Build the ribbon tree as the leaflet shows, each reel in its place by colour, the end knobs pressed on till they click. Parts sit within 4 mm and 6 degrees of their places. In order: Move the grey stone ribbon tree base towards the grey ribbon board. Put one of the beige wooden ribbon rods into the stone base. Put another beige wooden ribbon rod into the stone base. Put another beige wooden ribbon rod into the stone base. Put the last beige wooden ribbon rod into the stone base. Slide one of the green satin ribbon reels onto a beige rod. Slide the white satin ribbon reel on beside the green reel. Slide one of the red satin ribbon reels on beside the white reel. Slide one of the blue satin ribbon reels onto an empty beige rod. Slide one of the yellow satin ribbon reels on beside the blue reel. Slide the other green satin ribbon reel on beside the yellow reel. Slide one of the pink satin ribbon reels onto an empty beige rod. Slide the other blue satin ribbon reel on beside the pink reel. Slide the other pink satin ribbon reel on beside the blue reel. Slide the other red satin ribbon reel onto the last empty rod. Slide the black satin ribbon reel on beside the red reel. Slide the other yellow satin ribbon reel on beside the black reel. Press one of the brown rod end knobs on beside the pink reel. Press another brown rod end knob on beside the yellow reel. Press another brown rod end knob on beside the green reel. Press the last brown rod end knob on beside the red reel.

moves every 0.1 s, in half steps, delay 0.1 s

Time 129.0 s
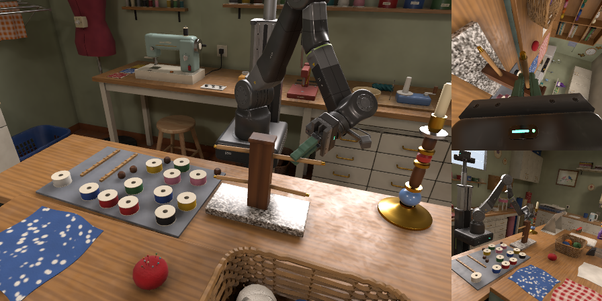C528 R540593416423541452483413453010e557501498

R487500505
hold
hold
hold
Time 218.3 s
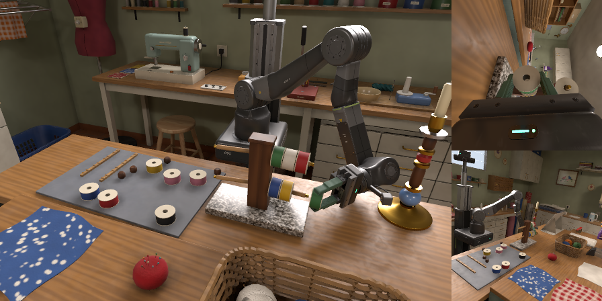C528 R555618408411510455498402483052e581535474

R481496509
R483498510
R480498511
R475496513500498500500
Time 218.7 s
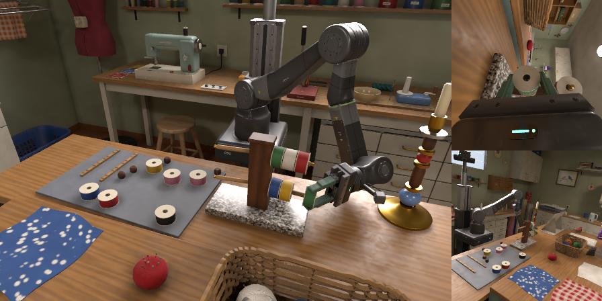C528 R551618409411510455498402483052e579533473

R471496516
R476496515500498500500
R482498512500498500500
R489498506
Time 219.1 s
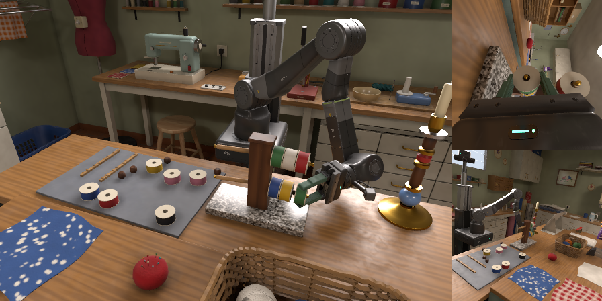C528 R546617412412510454498402482052e576531474

R495498502500498500511
hold
R498498504
hold
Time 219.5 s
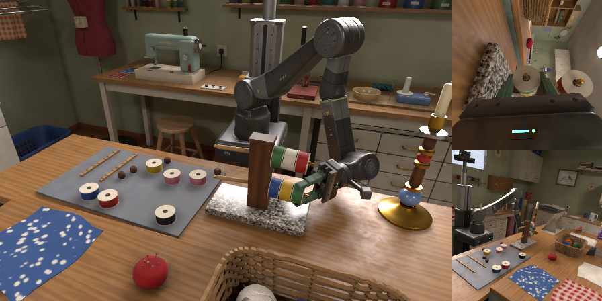C528 R544617412412510453499402482056e576530474

hold
hold
hold
hold
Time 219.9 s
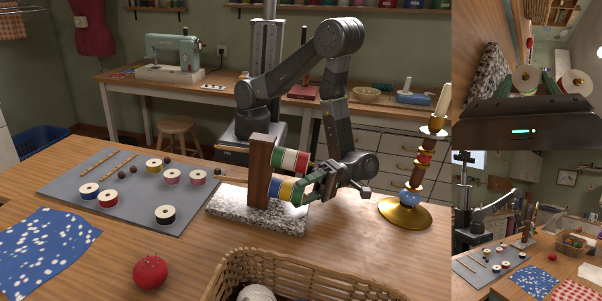C528 R544617412412510453499402482063e576530474

R504496515
R509494528
R513490539
R510488546
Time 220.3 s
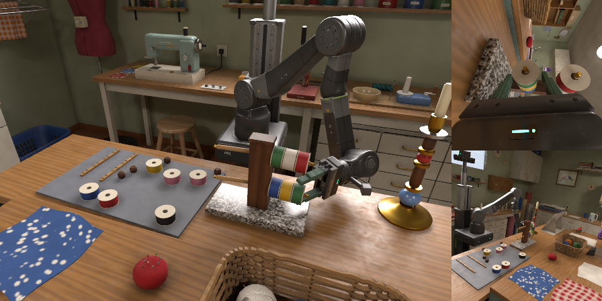C528 R546617416412510453499402482063e577529475

R496486549496504498500
R477484547491508496500
R464484547481516489500
R455484552470524484500
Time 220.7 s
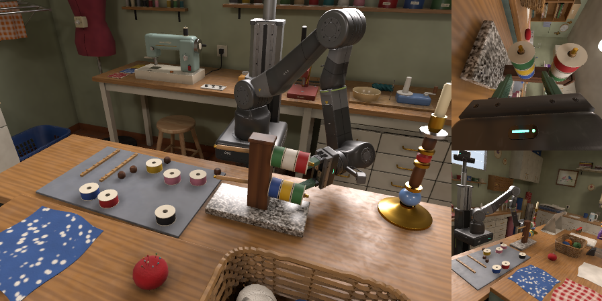C528 R544614426411510456496401487063e578525480

R450486554462530481500
R448490553461532478500
R447494551461532478500
R445498550461532480500
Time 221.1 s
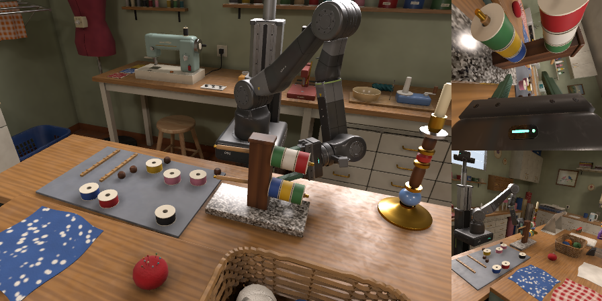C528 R533611437405514472481403517063e575520483

R444502547459534479500
R443506545460532478500
R441508539461532478500
R440512537461532480500
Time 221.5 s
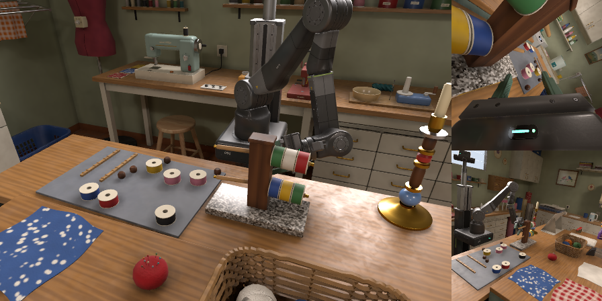C528 R521612447403523490475417549063e568515484

R438514531461532480500
R438514527460532478500
R437514524460532478500
R438516521461532480500
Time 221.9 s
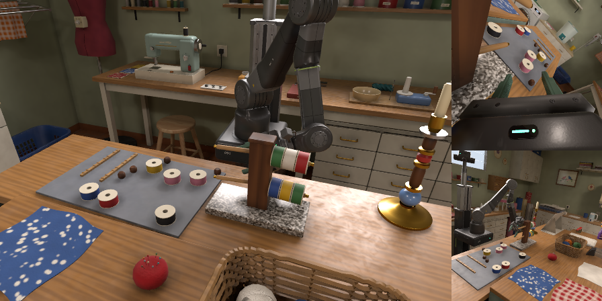C528 R508615453407537504479440577063e558510484

R440518517461532480500
R439516514460530478500
R437516514460530478500
R436514511461530480500
